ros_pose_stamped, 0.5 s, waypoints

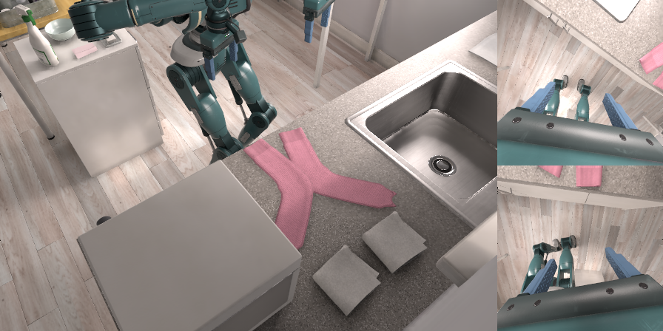R 286 -303 192, 0 0 -100, 0 -100 0, 91. L 426 -17 203, 2 0 -100, 0 -100 0, 90. Base. Camera 853 -960 848, -36 49 -79, 82 58 -2
right_pose: {position: {x: 0.2856, y: -0.3034, z: 0.1920}, orientation: {x: 1.000, y: -0.001, z: 0.000, w: 0.000}}
right_gripper: {position: 0.0913}
left_pose: {position: {x: 0.4262, y: -0.0168, z: 0.2031}, orientation: {x: -1.000, y: 0.000, z: -0.012, w: 0.002}}
left_gripper: {position: 0.0904}
base: {forward: 0.0000, left: 0.0000, turn_left: 0.000}

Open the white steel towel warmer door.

right_gripper: {position: 0.0383}
left_pose: {position: {x: 0.5861, y: 0.0355, z: 0.1070}, orientation: {x: -0.979, y: 0.009, z: -0.203, w: 0.012}}
left_gripper: {position: 0.0424}
